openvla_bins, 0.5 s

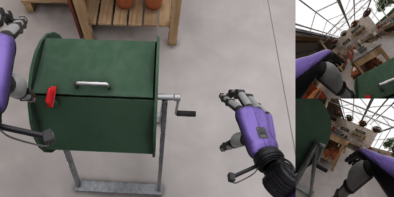R 300 90 1139, -24 1 97, 3 -100 2, 168, tips 27 -19 216, 37 181 219, 7 183 219, -22 184 213, -49 181 180. L -324 -100 767, -6 -15 99, 11 98 15, 168, tips 26 19 216, 37 -182 218, 7 -183 219, -22 -184 213, -49 -181 180. Camera 1746, -1 -45 -89

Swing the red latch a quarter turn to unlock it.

128 128 128 128 128 128 255 128 128 128 128 128 128 128 128 128 128 128 128 128 128 128 125 127 160 128 128 128 255 128 128 128 128 128 128 128 128 128 128 128 128 128 128 128
